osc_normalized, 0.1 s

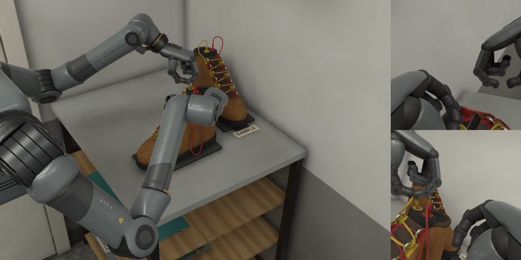R 638 -71 207, 20 49 -85, 89 28 37, 4, tips 17 32 107, 25 61 109, 6 44 75, -13 40 67. L 654 38 245, 7 -25 -97, -75 63 -22, 0, tips 17 -39 108, 24 -49 109, 6 -45 65, -14 -42 57. Base. Camera -100 -944 951, 51 64 -58, 78 -62 0

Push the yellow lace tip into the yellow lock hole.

[0.000, 0.000, 0.000, 0.000, 0.000, 0.000, 0.92, 0.000, 0.000, 0.000, 0.000, 0.000, 0.000, 0.000, 0.000, 0.000, 0.000, 0.000, 0.000, 0.000, 0.000, 0.000, 0.000, 0.000, 0.000, 1.00, -0.001, 0.013, 0.007, 0.000, -0.013, 0.007, 0.000, 0.000, 0.006, 0.000, 0.002, 0.009, 0.000, 0.000, 0.000]
